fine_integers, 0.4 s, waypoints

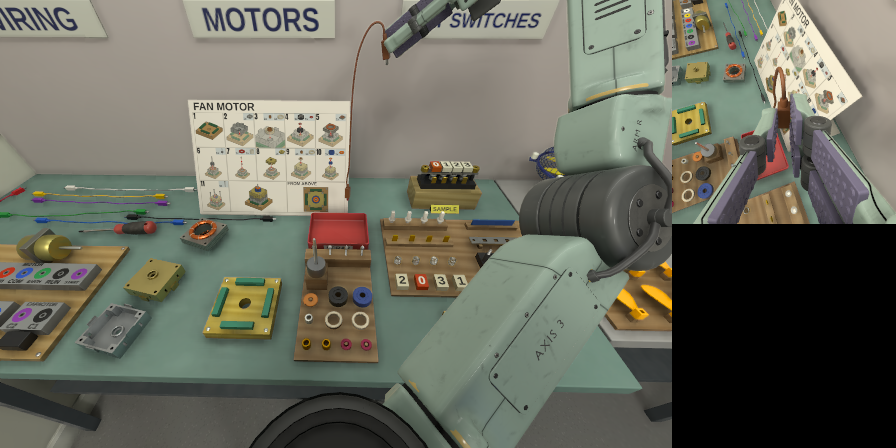R 760 -86 425, 26 72 -64, 94 -34 0, 10. Base. Camera 239 2 504, 73 2 -69, 2 -100 0
76007,-8622,42533,-20262,-14206,-9485,1005,0,0,0

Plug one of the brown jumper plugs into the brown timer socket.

76240,-7873,42568,-20214,-14142,-9567,19,2,14,0
